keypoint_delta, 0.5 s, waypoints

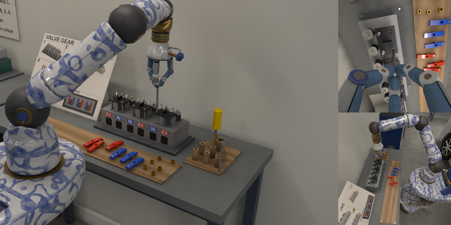R -19 505 1313, -2 100 -1, -95 -2 -31, 2, tips 0 -9 146, 8 5 146, -8 5 146. Base. Camera 737, 2 43 90, 100 -4 0

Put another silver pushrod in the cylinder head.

R500545500497500499505500502t500510494i486492491m513492492 B500500500
